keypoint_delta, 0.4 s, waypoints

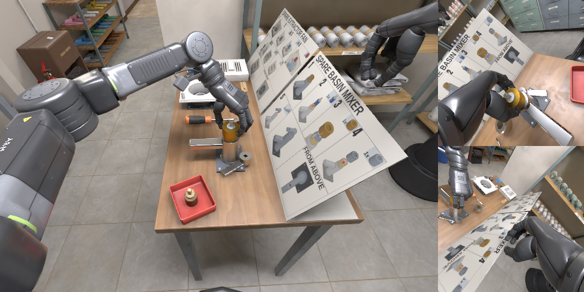R 304 214 377, 0 100 0, -28 0 96, 10, tips 15 34 124, 24 60 125, 6 59 125, -10 41 66, -22 39 59. L 31 408 441, 0 100 0, -91 0 41, 40, tips 15 -19 124, 24 -74 126, 6 -74 125, -10 -43 56, -22 -42 51. Base. Head 13 46. Camera 547, -1 74 67, 100 1 0

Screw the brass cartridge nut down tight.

R500500500499500504502500495t500500500i499499499m500500500r500500500l500500500 L500500499524500507477499491t503467490i498519496m500518494r500500500l500500500 B500500500
